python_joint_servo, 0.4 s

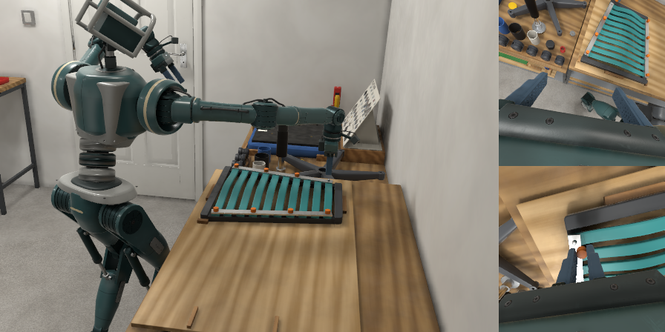R joints 87 63 -99 43 -82 81 45, 480 -616 894, -1 0 -100, -91 -42 1, 17. L joints 109 29 -71 125 -82 73 -135, 323 -36 1160, 26 -54 -80, -86 -51 7, 110. Torso joints 382. Base. Camera -1173 -1341 1641, 77 50 -38, 55 -83 3
right.servo_j([1.522, 1.093, -1.732, 0.749, -1.436, 1.422, 0.780])
right.gripper.move(0.017)
left.servo_j([1.896, 0.513, -1.237, 2.186, -1.437, 1.270, -2.361])
left.gripper.move(0.110)
torso.move(0.382)
base.move(0.000, 0.000, 0.000)

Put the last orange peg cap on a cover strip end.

right.servo_j([1.516, 1.043, -1.726, 0.688, -1.432, 1.424, 0.770])
right.gripper.move(0.000)
left.servo_j([1.895, 0.514, -1.237, 2.186, -1.436, 1.270, -2.362])
